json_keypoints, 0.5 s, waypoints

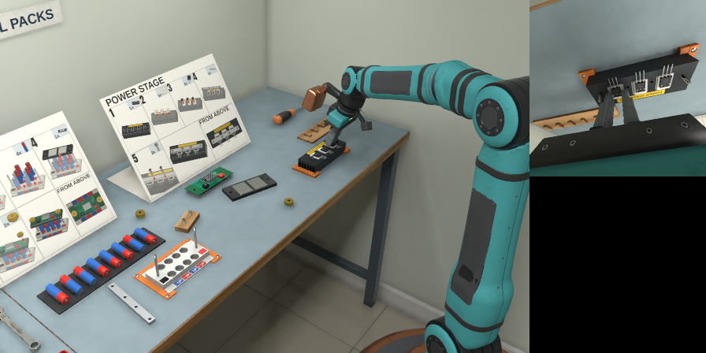R 659 193 52, 25 24 -94, -70 72 0, 15. Camera -718 566 850, 83 -10 -55, -13 -99 -1
{"arm": {"points": [629.0, 164.3, 164.7, 671.4, 180.3, 52.2, 646.8, 205.8, 52.1]}}

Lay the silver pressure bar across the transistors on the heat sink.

{"arm": {"points": [628.7, 164.4, 172.5, 676.4, 175.1, 60.0, 641.3, 211.3, 59.9]}}
